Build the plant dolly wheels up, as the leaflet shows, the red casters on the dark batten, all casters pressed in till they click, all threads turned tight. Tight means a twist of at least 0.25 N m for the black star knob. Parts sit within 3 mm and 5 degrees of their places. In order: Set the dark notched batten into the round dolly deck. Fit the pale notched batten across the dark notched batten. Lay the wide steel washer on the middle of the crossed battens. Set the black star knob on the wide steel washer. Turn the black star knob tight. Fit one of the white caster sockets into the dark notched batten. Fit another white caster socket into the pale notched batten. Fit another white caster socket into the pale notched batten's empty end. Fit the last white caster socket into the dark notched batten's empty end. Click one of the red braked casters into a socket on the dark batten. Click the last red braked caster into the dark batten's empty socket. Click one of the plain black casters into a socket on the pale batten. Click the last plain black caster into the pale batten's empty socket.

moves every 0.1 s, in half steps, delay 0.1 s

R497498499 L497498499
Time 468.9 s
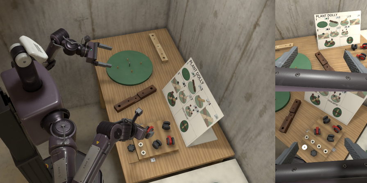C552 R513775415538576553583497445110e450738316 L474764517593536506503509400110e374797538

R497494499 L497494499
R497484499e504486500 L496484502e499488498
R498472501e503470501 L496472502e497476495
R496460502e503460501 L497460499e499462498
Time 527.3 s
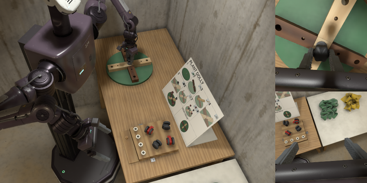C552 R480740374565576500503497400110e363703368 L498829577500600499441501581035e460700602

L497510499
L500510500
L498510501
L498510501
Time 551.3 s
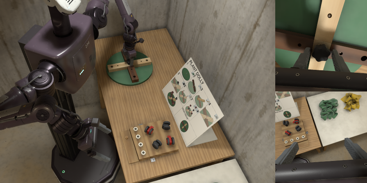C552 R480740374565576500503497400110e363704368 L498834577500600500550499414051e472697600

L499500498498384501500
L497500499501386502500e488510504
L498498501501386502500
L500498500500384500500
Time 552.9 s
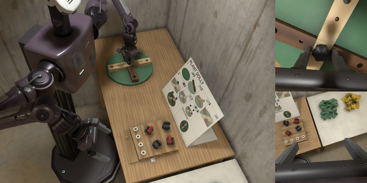C552 R480740374565576500503497400110e363703368 L498834576500600500441500581043e465701602

L500498500498500501464
hold
hold
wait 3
L498498501499544498500e494500501
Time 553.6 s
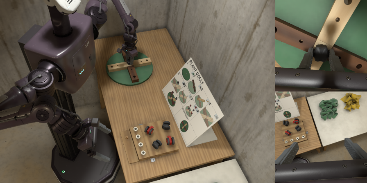C552 R480740374565576500503497400110e363703368 L498834576500600500440500580035e465701602

L498498501499588498500
L500500500499604498500
L499500498499604498500
L499498498499604498500
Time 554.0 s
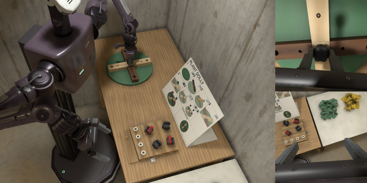C552 R480740374565576500503497400110e363703368 L498834577500600500499500600035e466701602

L499498498499604498500
L499498498499604498500e502498499
L499498498499604498500
L499498498499604498500
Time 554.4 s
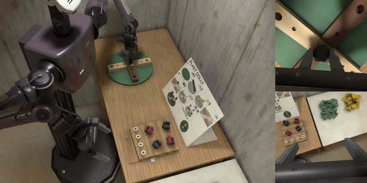C552 R480740374565576500503497400110e363703368 L498834577500600500570500572035e468700601

L499498498499604498500
L499498498499604498500
L499498498499604498500
L499498498499602498500e502498499
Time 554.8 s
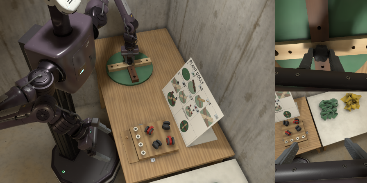C552 R480740374565576500503497400110e363703368 L498834577500600500600500501035e470699601

L499498498499602498500
L497498499499604498500
L497498499499604498500
L496498497499604498500
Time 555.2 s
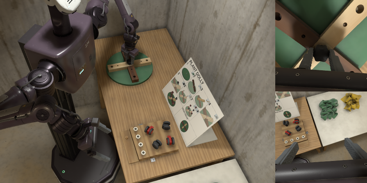C552 R480740374565576500503497400110e363703368 L498834577500600500572500430035e471698600

L496498497499604498500e504496498
L497498499497604499500
L497500499497602499500
L497502499499596498500
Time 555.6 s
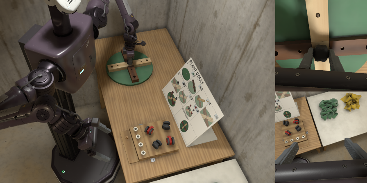C552 R480740374565576500503497400110e362703368 L498834577500600500501500400035e473697600

L497504499499586498500e500504500
L497504499497572499500
L497504499497560499500
L497504499498548501500
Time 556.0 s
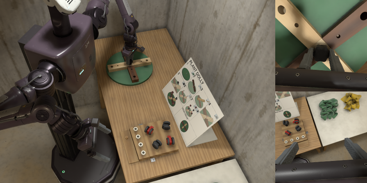C552 R480740374565576500503497400110e363703368 L498834577500600500445500417035e473697600

L497504499500536500500
L497504499500522500500
hold
hold
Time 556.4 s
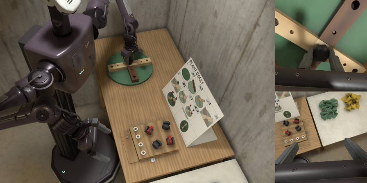C552 R480740374565576500503497400110e363703368 L498834576500600500429500429035e474697600

L498500501500500500500
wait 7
L498498501500500500516
hold
hold
hold
hold
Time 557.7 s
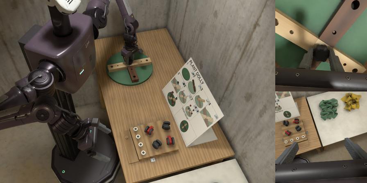C552 R480740374565576500503497400110e363703368 L498834577500600500429500429041e474697599

L497500499
hold
hold
L498496501
L497484499497504499500
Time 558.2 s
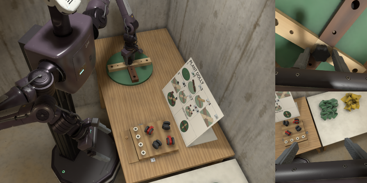C552 R480740374565576500503497400110e363703368 L498834577500600500429500429051e474697600

L498472496
L499466489499502498500
L505464473501502497500
L521470456502502495500
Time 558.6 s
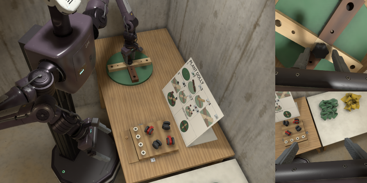C552 R480740374565576500503497400110e363703368 L498829575501600499428500431051e471693599

L540480440501502493500
L547488423503502487500
L550492411506502481500
L552494398505504475500
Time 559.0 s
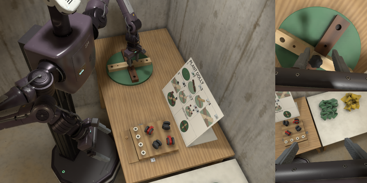C552 R480740374565576500503497400110e363703368 L506824563507600500427505432051e473696599

L551496388504504471497
L545496379498504479500
L536498375493506486500
L527500375489506492500
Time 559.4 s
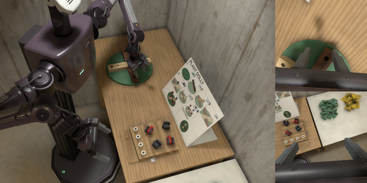C552 R480740374565576500503497400110e362703368 L517823538524597502427520434048e484711597

L515500372486506498500
L503500371486508503500e563576442
L494500371487508502500
L482498373487510506500
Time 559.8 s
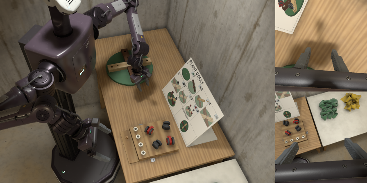C552 R480740374565576500503497400110e362703368 L521824510526596492424515436048e497729587

L470500372486510512497
L465500375487510511500
L459502377488508508500
L458502387489506505500
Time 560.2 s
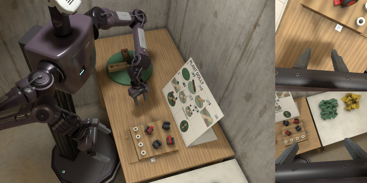C552 R480740374565576500503497400110e362704368 L515824482519596481419505441046e508744569

L459504400492506502500
L461508417495504498500
L464512433496502497500
L480516454
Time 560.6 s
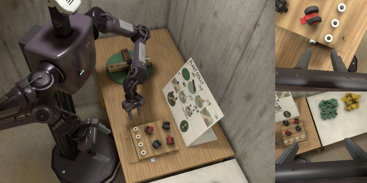C552 R480740373565576500503497400110e362704368 L507825459517595475417500445045e512754550

L496518473
L502512490
L500502500
hold
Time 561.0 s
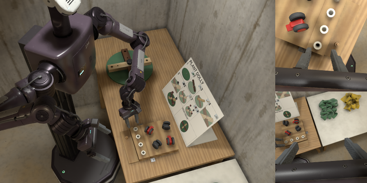C552 R480740373565576500503497400110e362704368 L504829451517595474417500445045e511758543

hold
hold
hold
L506512499500500500495
L514524497500498500489
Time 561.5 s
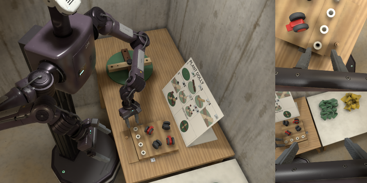C552 R480740373565576500503497400110e362704368 L504829451517595474417500445045e511758543

L518532496
L517534494500498500500
L510530497
L504522500
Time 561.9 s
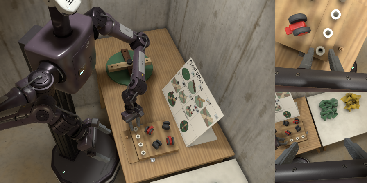C552 R480740373565576500503497400110e362704368 L508835450517595474417500444034e511758543

L500510500
hold
hold
L499498503499500498466
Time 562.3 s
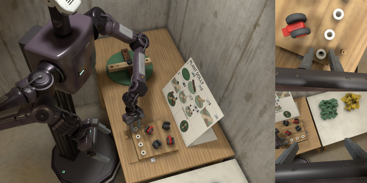C552 R480740373565576500503497400110e362704368 L509838449517595474417500444034e510759542

hold
hold
hold
hold
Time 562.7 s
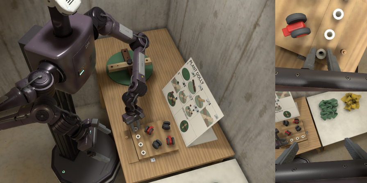C552 R480740373565576500503497400110e362704368 L509838449518595474417500444023e510759542

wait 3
L499484503
L497466504
L498454510501496502500
L500450518501492502500
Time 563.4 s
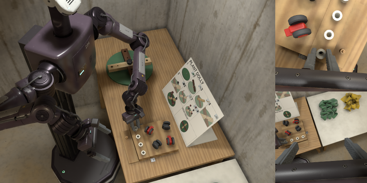C552 R480740373565576500503497400110e362704368 L509835449518595474417500444022e511758543

L508458538502488504500
L518468563503482505500
L527478581501476506500
L533484593502472504500
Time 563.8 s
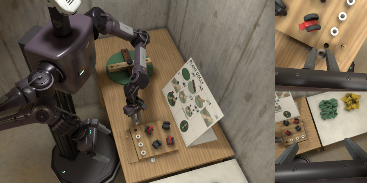C552 R480740373565576500503497400110e362704368 L511826457518596477423499436022e512756548

L534486606502468504500
L534488617502462504500
L533490624503454501500
L529490626501450497500
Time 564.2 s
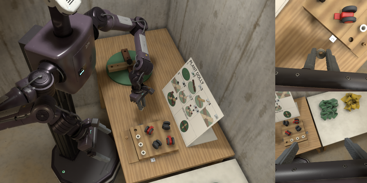C552 R480740374565576500503497400110e362704368 L518823480520596482441497419022e508748567

L521490628501450497500
L515490629501450497500
L507492631500446500500
L498492631500444500500
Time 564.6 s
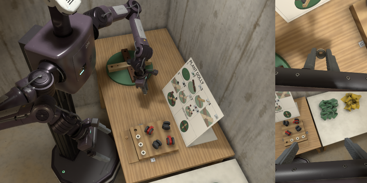C552 R480740374565576500503497400110e362704368 L524821508526596492476498403022e497733586

L488490629500444500500
L479490629500444500500
L469490627501446502500
L461490624501446502500
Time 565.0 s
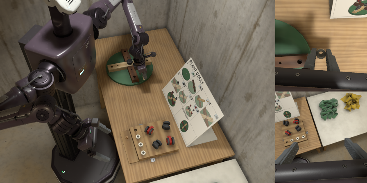C552 R480740374565576500503497400110e362704368 L522819536527596503519498402022e485712597

L451490622501446502500e444412508
L445490619502448504500
L439490615503450505500
L433494613504452504500
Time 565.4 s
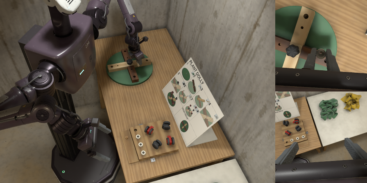C552 R480740374565576500503497400110e363704368 L512817563522597514557499418022e473693599

L432498610505456502500
L432504605506460499500
L434512593505468497500
L442520578504474496500e491494500
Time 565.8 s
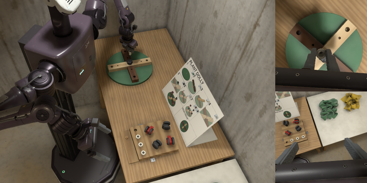C552 R480740374565576500503497400110e363704368 L498816587514596524581503442022e467681596

L457532562502478495500
L474542551502482495500
L490542534503488496500
L500532518
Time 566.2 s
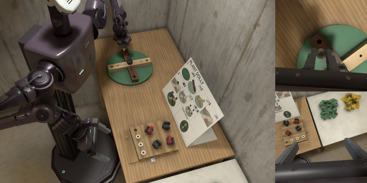C552 R480740374565576500503497400110e363703368 L488823602513595528590501457022e467683597

L501516506
hold
hold
hold
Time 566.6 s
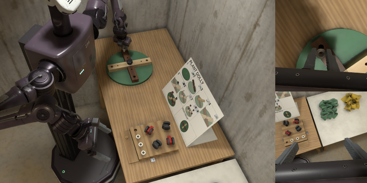C552 R480740374565576500503497400110e363703368 L489828604513595529591501459022e469687598

hold
hold
L499500503
L501502506
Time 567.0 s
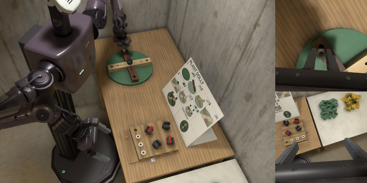C552 R480740374565576500503497400110e363703368 L489828604513595529591500459022e469687598

L504502507
L504502509
L503504510
L502506508
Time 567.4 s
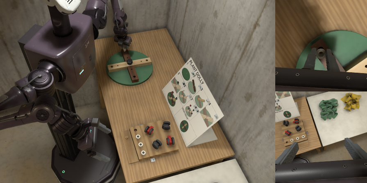C552 R480740374565576500503497400110e363703368 L490829606513595529591501459022e470687598

L500508504
L498510501
L498510501
L498510501
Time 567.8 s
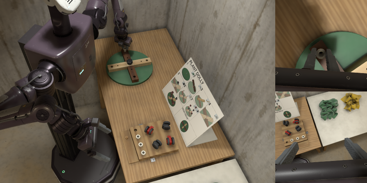C552 R480740374565576500503497400110e363703368 L490831607513595529591500459022e471689598

L497510499
L497510499
L497510499
L498510501
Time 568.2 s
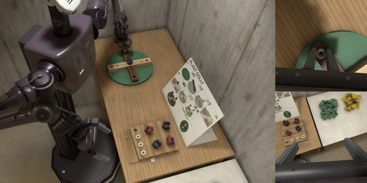C552 R480740374565576500503497400110e363703368 L490833607513595529591501459022e472692599

L498510501
L499510498
L499510498
L497508499
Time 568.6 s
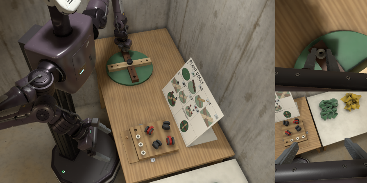C552 R480740374565576500503497400110e363703368 L490836607512595529591501459022e473694599

L497498499
hold
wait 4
L500498500500500500514
hold
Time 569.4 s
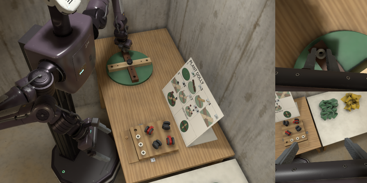C552 R480740374565576500503497400110e363703368 L490836607513595529591501459022e474694599

L498496501
hold
L497498499
hold
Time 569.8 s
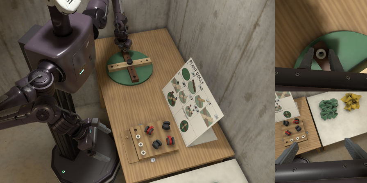C552 R480740374565576500503497400110e363703368 L490835607512595529591501459036e473694599

hold
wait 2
L497482499500502500500
L500464496498504501500
L505454478499510503500
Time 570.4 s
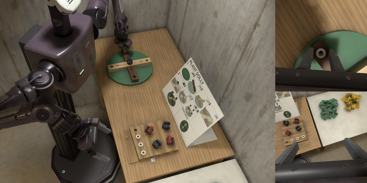C552 R480740374565576500503497400110e363703368 L490833607513595529591501458036e473693599

L511454454497516504500
L530462434496522504500
L545474420496528504500
L552486403497534504500
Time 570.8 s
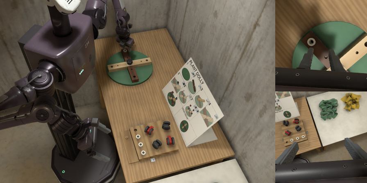C552 R480740374565576500503497400110e363703368 L495824595513596524584502446036e469685597

L553492391496538502500
L551496383496544500500
L551500379496548497503
L548502376497550495500
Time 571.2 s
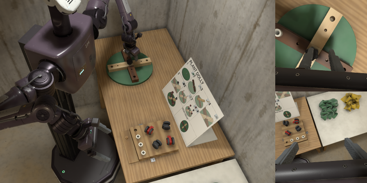C552 R480740374565576500503497400110e363703368 L507823571519597517563501422036e473691598

L543500374497552495500
L537500372498554496500
L532500370497554499505
L525500370498554501500
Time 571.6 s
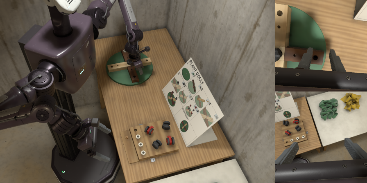C552 R480740374565576500503497400110e362703368 L516823543526596506527499404041e481706598

L520500369499556498500
L513500369499556498500e557588454
L506500368499554498500
L500500369499552498500
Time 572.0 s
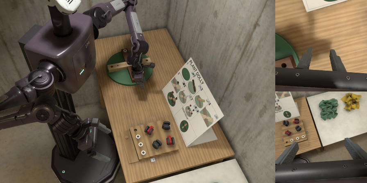C552 R480740374565576500503497400110e362703368 L520823514527596494485498401041e493726591

L492500368498552501504
L488500368499552503500
L483500370498550501505
L478500370497546499500
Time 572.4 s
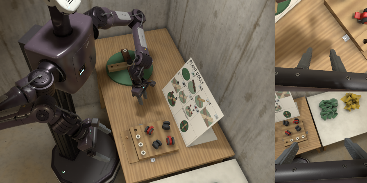C552 R480740374565576500503497400110e362703368 L519824484521596484448497415044e505743573

L475500372498544496500e540538391
L473502377497540495500
L475504385497534495500
L474508399497528495500
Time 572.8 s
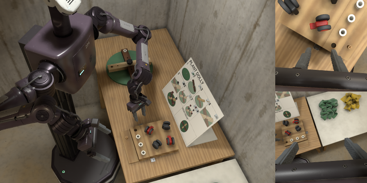C552 R480740373565576500503497400110e362703368 L514824457518596476423498436046e513752550

L478512419497520495500
L489516445496512496500
L498518470
L502510490
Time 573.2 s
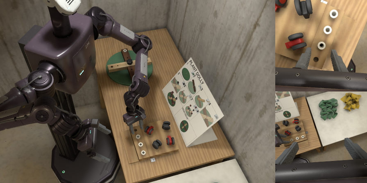C552 R480740373565576500503497400110e362703368 L510828440518595473415500447046e514756534

hold
hold
hold
L502512499500500500494
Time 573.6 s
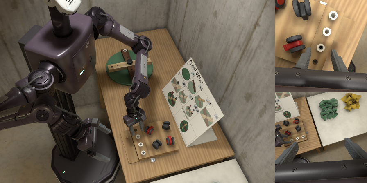C552 R480740374565576500503497400110e362703368 L511829439517594472415500447046e514756533

L504526496500500500488
L504534496
L504534496500498500500
L503528496
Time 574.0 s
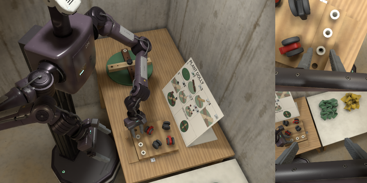C552 R480740373565576500503497400110e362703368 L512835438517595473416500446034e513757532

L502520499500500500500
L501510502
L499502503
hold
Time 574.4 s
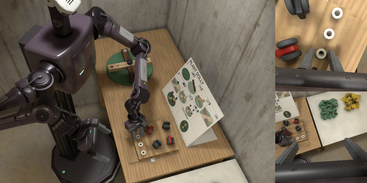C552 R480740373565576500503497400110e362703368 L512839437517595473416500446034e512758531

L499498503500500500466
hold
hold
hold
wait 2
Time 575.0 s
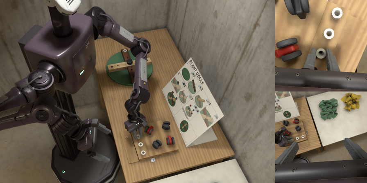C552 R480740373565576500503497400110e362703368 L512839437517595473416500446023e512758531

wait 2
L499484503
L499466503
L499448507500496500500
L500440518501492502500
